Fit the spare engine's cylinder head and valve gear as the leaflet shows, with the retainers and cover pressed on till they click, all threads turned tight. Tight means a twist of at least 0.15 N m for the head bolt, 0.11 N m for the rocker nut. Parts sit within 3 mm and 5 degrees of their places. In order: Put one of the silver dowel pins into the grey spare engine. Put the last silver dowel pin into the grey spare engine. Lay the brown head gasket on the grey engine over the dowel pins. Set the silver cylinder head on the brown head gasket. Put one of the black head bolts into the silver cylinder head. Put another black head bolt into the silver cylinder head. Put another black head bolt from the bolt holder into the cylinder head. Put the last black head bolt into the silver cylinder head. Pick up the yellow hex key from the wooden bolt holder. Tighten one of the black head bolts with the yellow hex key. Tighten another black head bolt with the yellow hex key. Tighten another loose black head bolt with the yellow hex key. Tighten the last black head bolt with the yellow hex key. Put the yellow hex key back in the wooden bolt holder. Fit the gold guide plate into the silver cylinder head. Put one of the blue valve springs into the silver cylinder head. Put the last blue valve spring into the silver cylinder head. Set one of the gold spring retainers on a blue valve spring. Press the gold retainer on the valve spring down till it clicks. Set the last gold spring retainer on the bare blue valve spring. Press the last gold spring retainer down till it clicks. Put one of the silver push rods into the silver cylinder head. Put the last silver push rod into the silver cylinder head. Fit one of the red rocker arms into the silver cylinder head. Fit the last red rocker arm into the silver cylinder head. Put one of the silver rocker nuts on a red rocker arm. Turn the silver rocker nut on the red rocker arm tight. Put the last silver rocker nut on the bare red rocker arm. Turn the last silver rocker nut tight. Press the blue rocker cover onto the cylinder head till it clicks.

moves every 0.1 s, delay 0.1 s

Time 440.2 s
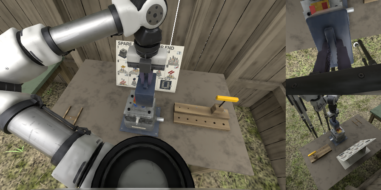C553 R499587329500600500599500485013e421547286 E500554

R490515515e497507499
R495526507
R499535502
R500537501
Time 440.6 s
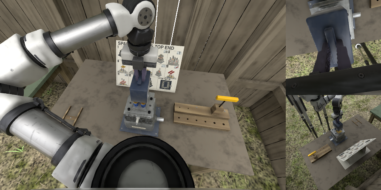C553 R495594334500600500599500485013e419551286 E500554

R500530500
R500520499
R500512500
R500509500
